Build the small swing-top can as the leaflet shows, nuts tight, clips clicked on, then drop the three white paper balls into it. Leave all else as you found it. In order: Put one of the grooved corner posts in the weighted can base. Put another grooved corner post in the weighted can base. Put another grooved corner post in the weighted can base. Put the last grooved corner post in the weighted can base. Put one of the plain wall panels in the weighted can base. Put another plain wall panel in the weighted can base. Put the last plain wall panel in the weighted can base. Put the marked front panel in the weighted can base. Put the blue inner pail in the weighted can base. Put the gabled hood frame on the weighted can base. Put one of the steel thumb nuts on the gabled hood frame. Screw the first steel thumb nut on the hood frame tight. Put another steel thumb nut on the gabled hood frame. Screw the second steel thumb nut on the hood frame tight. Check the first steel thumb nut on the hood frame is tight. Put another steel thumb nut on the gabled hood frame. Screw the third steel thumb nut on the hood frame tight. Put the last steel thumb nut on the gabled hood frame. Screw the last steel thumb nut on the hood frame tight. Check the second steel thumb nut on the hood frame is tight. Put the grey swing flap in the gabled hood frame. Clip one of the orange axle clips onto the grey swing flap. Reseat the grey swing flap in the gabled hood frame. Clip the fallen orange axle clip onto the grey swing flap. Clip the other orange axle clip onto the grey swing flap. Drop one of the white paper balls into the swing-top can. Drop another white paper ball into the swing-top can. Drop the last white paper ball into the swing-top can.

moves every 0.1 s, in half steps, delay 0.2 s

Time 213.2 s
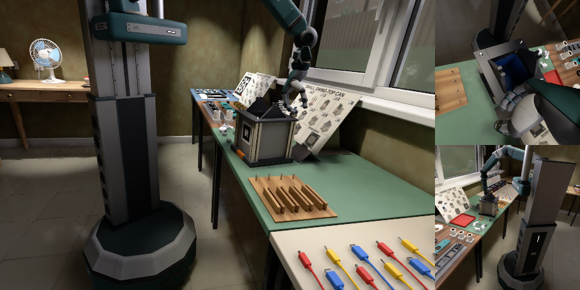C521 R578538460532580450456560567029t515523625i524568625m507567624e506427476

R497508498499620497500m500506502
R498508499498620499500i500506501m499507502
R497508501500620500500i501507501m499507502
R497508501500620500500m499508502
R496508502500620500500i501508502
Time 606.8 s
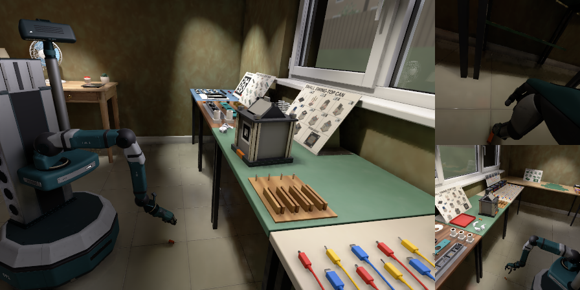C521 R443730526512593536594500467028t515517625i515576626m506543574e395596512

R500510500
R498504499500500500500
hold
hold
hold
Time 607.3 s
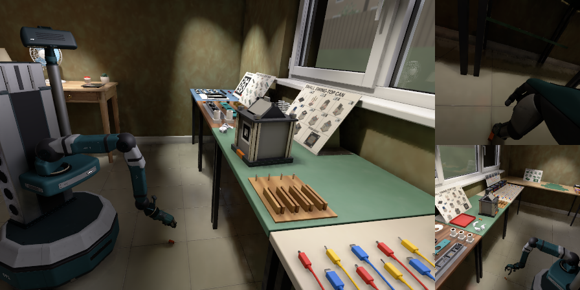C521 R443735526512593536594500467028t515517625i515576626m506543574e395601512

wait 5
R502514497
R501528494
R501544491
R503552488498500499500
R504558486
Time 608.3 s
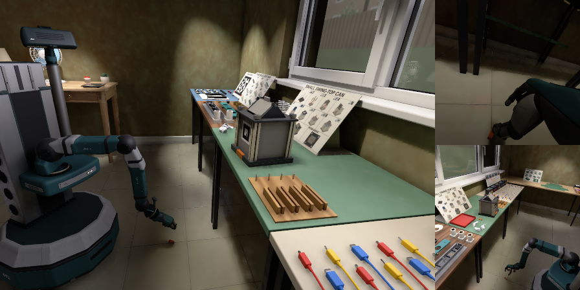C521 R443739525512593536594500467028t515517625i515576626m506543574e395604511

R503556488500502500500
R500546488500502500500
R501532491
R500516496
hold
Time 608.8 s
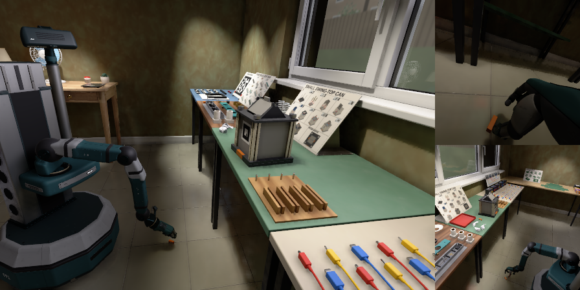C521 R443752523512593535594500466028t515517625i515576626m506543574e395618509

hold
hold
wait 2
R505522512500498500500
R509540524500496500500
R506540517
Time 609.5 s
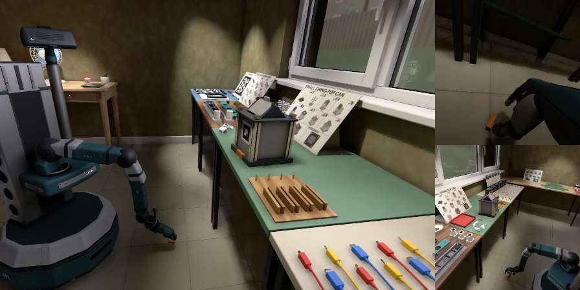C521 R444755522513593534594500466028t515517625i515576626m506543574e395620509

R501530505
R500528500
R500526500
R501514498
R500504500500500500500
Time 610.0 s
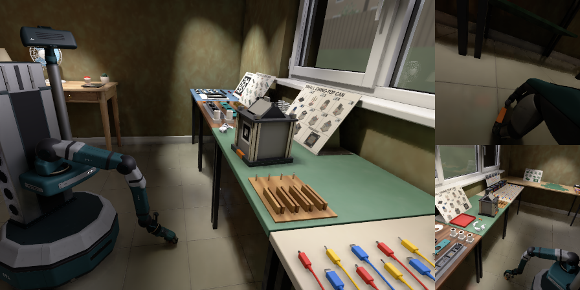C521 R444765525512593535595500468028t515517625i515576626m506543574e393630511

hold
Rt500506500i500495500
Rt500511500
Ri500495500
Rt500505500i500494500
Rt500501499i500498499
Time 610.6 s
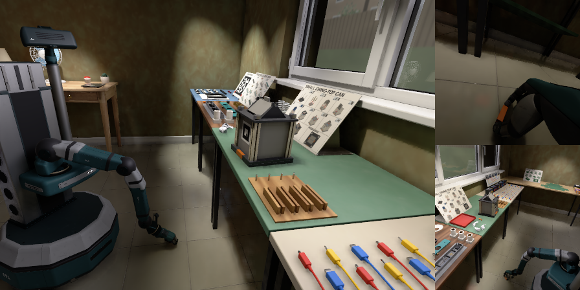C521 R445766525512593535595500468022t515521625i515573626m506543574e392632511

Rt500506498i500492498m500500499
Rt501513497i501487497m500500497
Rt502517496i502485497
Rm500500497
Rt501516496i502484496m500500497
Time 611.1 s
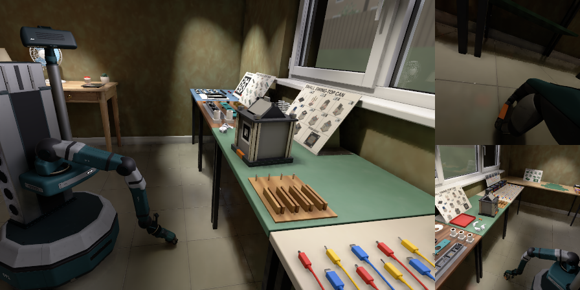C521 R445766525512593535595500468016t515525624i515570625m506543572e392632511

Rm500500497
Rm500500497
hold
R500498500m500500497
R500490500
R500480500m500500497
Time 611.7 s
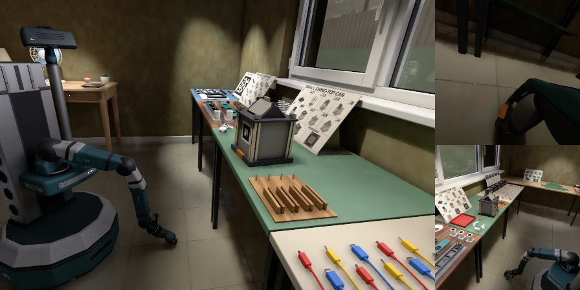C521 R445766525512593535595500468015t515526624i515570625m506543567e392632511

R500474500
R500468500
R500450500m500501499
R500436500
R502428501
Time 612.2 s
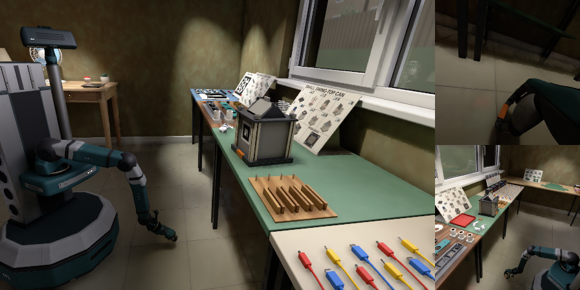C521 R444759525512593535595500468015t515526624i515570625m506543564e394627511

R501428503
R499428502
R499432502
R502458501
hold
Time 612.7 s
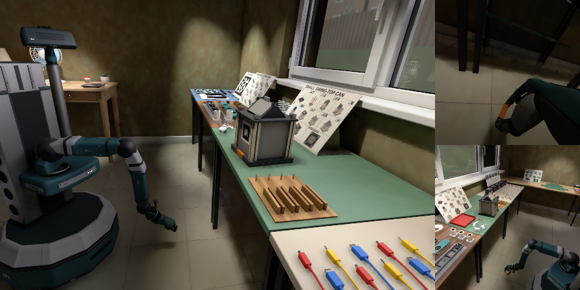C521 R445742525512593535595500468016t515526624i515570625m506544563e395607511

R499500502
hold
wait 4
R500498500
R500494500
R500488500e500488500
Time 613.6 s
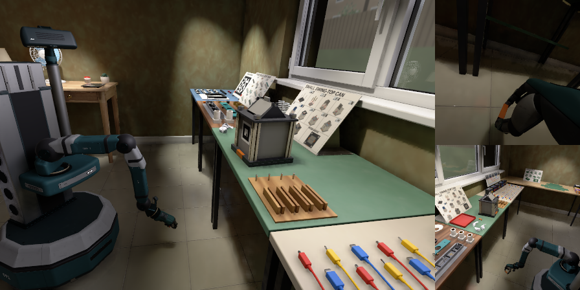C521 R445736525512593535595500468016t515526624i515570625m506544563e395602511

R500480500e500480500
R500474500e500474500
R500470500e500470500
R500462500e500464500
R500456500e500456500
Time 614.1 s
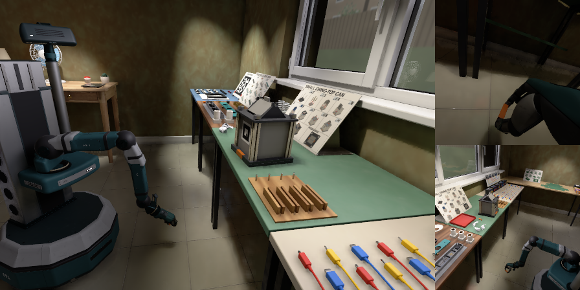C521 R445731525512593535595500468016t515526624i515570625m506544563e395598511

R500452500e500452500
R500450500e500450500
R500450500e500450500
R500452500e500452500
R500458500e500458500
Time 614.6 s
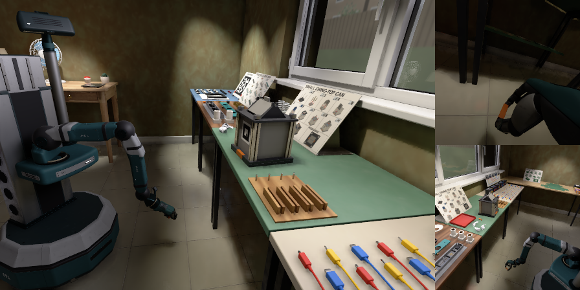C521 R444718525512593535595500468016t515526624i515570625m506544563e395585511

R500460500e500460500
R500458500e500458500
R500460500e500460500
R500464500e500464500
R500464500e500464500
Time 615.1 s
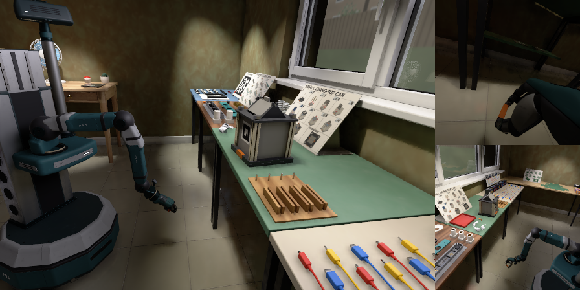C521 R445707525512593535595500468016t515526624i515570625m506544563e395573511

R500462500e500462500
R500462500e500462500
R500462500e500462500
R500464500e500464500
R500464500e500464500
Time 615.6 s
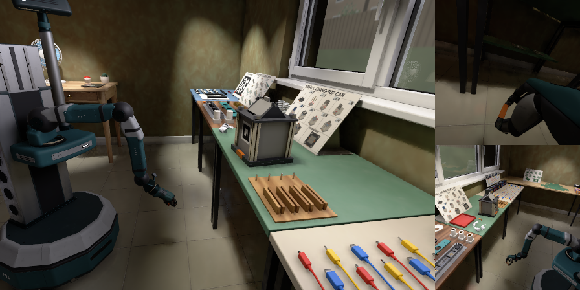C521 R445697525512593535595500468016t515526624i515570625m506544563e395563511

R500466500e500466500
R500468500e500468500
R500468500e500468500
R500468500e500468500
R500468500e500468500
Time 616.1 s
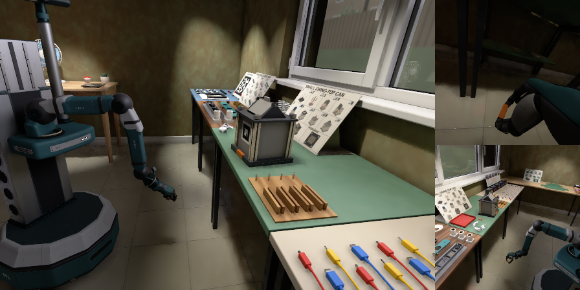C521 R445687525512593535595500468016t515526624i515570625m506544563e395554511

R500466500e500466500
R500466500e500466500
R500468500e500468500
R500470500e500470500
R500468500e500468500
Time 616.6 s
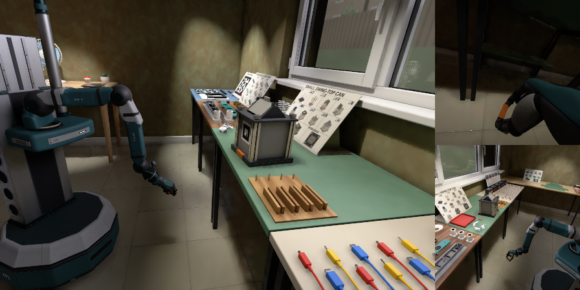C521 R445678525512593535595500468016t515526624i515570625m506544563e395544511

R500466500e500466500
R500466500e500466500
R500470500e501468498
R500464500e500464500
R500462500e500462500
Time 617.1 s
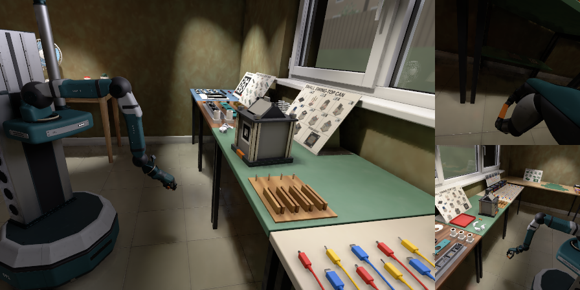C521 R445670525512593535595500468016t515526624i515570625m506544563e395536511

R500460500e500460500
R500460500e500460500
R500460500e500460500
R500462500e500462500
R500462500e500462500
